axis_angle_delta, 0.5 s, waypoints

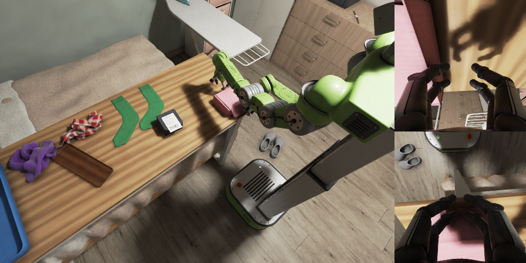R 393 -14 51, 11 9 -99, 1 100 9, 12, tips 18 -14 147, 18 14 147, -18 14 146, -18 -11 146. L 655 -19 69, 5 -28 -96, 100 -2 6, 40, tips 18 28 147, 18 -28 147, -18 -28 147, -18 28 147. Base. Camera 9 772 1057, 39 -36 -85, -62 -78 5

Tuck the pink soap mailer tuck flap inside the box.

right position: 0.1 -0.1 -1.7; rotation: 0.08 0.98 0.17 0.4; gripper: 1.2; thumb: 0.0 0.0 0.0; index: 0.0 0.0 0.0; middle: 0.0 0.0 0.0; ring: 0.0 -1.0 0.5
left position: 0.0 0.0 0.0; gripper: 4.0; thumb: 0.0 0.0 0.0; index: 0.0 -0.1 0.0; middle: 0.0 0.0 0.0; ring: 0.0 0.0 0.0
base: 0.0 0.0 0.0
